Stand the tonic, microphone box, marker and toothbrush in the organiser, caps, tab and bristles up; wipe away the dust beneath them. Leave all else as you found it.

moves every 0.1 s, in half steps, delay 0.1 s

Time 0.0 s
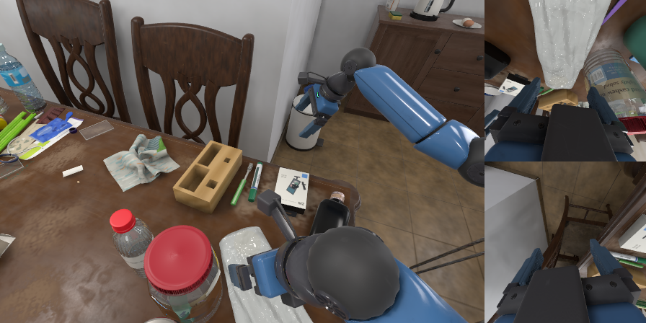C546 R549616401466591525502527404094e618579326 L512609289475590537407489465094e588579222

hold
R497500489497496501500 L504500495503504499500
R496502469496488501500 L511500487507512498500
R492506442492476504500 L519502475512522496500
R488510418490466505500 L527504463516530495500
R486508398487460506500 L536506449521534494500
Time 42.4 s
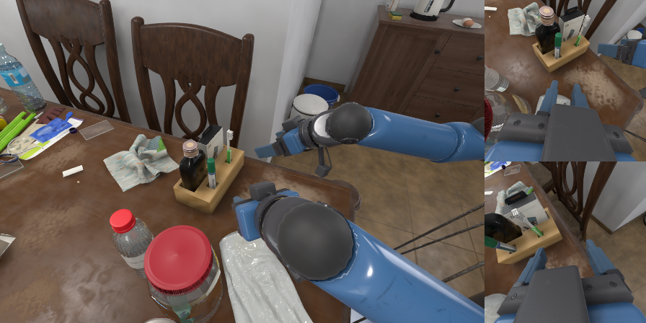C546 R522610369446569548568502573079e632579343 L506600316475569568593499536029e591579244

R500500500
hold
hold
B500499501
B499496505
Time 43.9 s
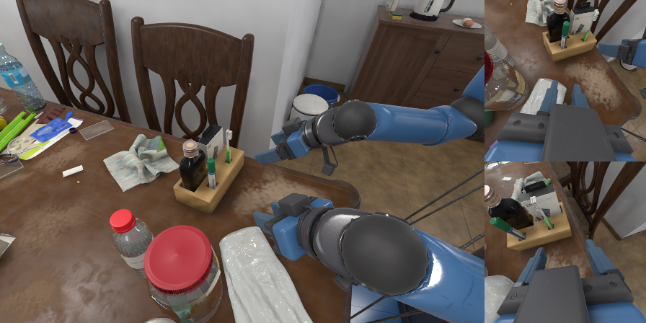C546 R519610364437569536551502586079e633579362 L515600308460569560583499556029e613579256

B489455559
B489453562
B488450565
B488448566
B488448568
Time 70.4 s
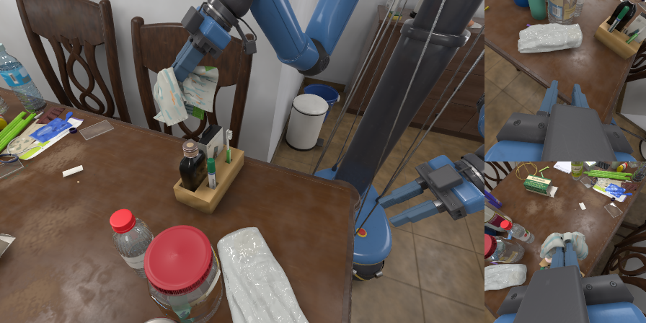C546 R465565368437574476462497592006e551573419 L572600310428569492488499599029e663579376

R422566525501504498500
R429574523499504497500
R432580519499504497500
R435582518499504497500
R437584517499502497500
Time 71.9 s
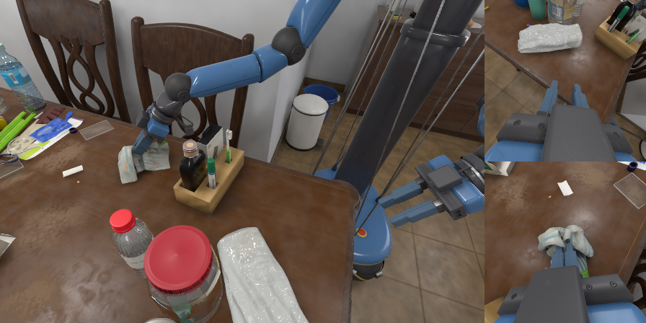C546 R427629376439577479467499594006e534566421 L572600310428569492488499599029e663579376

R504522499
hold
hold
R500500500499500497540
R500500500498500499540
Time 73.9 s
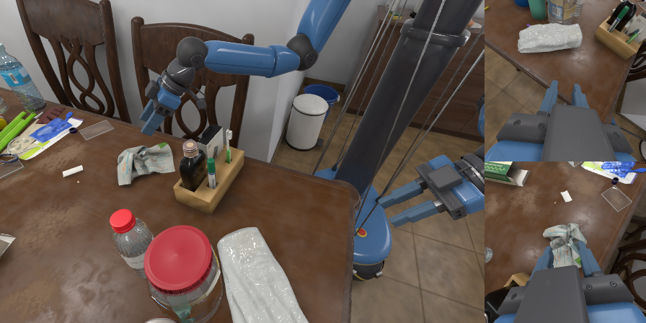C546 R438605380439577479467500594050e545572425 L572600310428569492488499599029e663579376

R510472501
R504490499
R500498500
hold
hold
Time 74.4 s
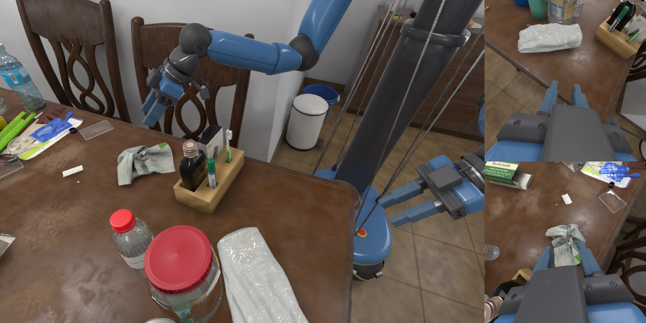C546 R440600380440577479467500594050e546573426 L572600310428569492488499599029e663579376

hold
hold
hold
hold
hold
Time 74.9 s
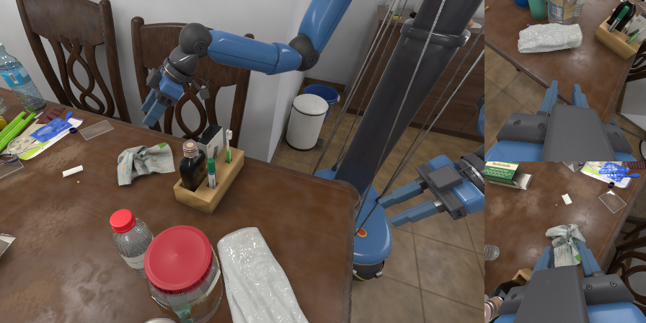C546 R440600380440577479467500594050e546573426 L572600310428569492488499599029e663579376

done
